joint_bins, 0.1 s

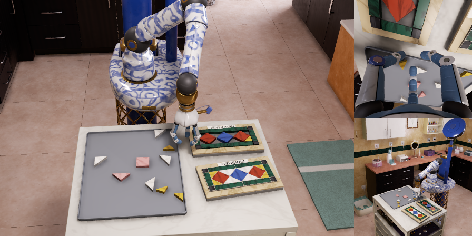R joints -64 46 -55 109 49 52 -2, 463 175 893, -1 1 -100, 97 -24 -1, 38, tips 0 -27 147, 23 14 147, -23 13 147. Torso joints 547. Base. Camera 1767 32 2001, -79 6 -61, 7 100 1

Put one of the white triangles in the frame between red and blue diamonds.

141 130 133 125 128 125 106 67 128 128 128 128 128 128 128 128 128 128 128 128 128
